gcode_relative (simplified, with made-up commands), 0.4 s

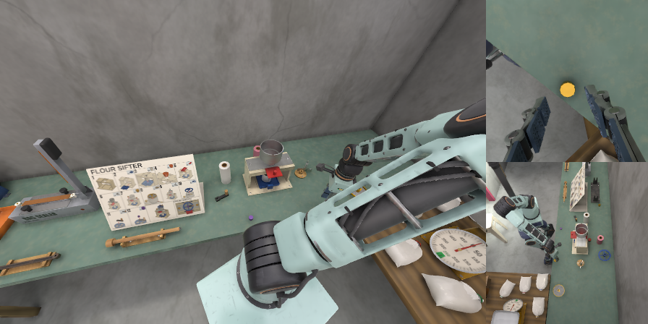R 114 -411 87, 0 1 -100, 59 -81 0, 52. Base. Camera -12 93 727, 59 -36 -73, -52 -85 0

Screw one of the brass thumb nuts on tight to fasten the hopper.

G91 G1 X-1.1 Y-0.8 Z-16.8
